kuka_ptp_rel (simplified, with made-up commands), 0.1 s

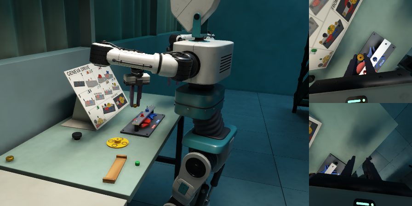R joints 112 60 -98 137 -74 90 -59, 299 -212 167, 0 0 -100, -70 -71 0, 42. L joints 100 36 -101 125 86 -77 55, 370 91 100, 13 -7 -99, -57 -82 -1, 25. Torso joints 384. Base. Camera -387 1173 541, 48 -82 -31, -86 -51 3

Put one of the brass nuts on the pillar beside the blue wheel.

R: PTP_REL {A1 0.43, A2 0.01, A3 0.35, A4 -0.20, A5 0.69, A6 0.38, A7 -0.14}
L: PTP_REL {A1 0.85, A2 -5.09, A3 0.91, A4 -1.95, A5 1.85, A6 -0.09, A7 1.02}
L: GRIP(0.0)
SET_torso({t1 -3.7})
